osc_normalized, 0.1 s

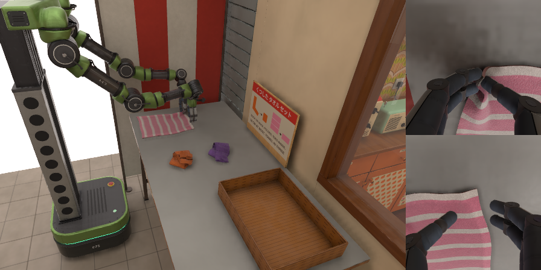R 687 -98 861, 0 0 -100, -4 -100 0, 45, tips 0 -32 145, 12 31 147, -12 31 147. L 695 95 806, 0 0 -100, -5 -100 0, 0, tips 0 18 143, 12 3 145, -12 1 144. Base. Camera 204 -1501 1713, 31 77 -55, 94 -35 4

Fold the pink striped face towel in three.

[0.002, 0.033, -0.060, 0.000, 0.000, 0.000, 0.39, 0.000, 0.022, -0.006, 0.000, -0.014, -0.006, 0.000, -0.014, -0.006, 0.000, 0.000, 0.000, 0.000, 0.000, 0.000, 1.00, 0.000, 0.000, 0.000, 0.000, 0.000, 0.000, 0.000, 0.000, 0.000, 0.000, 0.000, 0.000]
